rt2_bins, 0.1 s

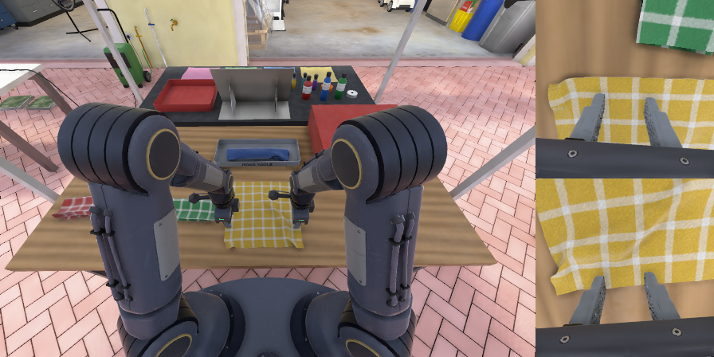R 375 -103 42, 0 0 -100, 100 -2 0, 42. L 378 138 42, 0 1 -100, 100 -2 0, 42. Base. Head 0 52. Camera 48 0 692, 62 0 -78, 0 -100 0

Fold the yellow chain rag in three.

0 128 128 123 128 128 128 159 128 128 123 128 128 128 157 128 128 128 128 128
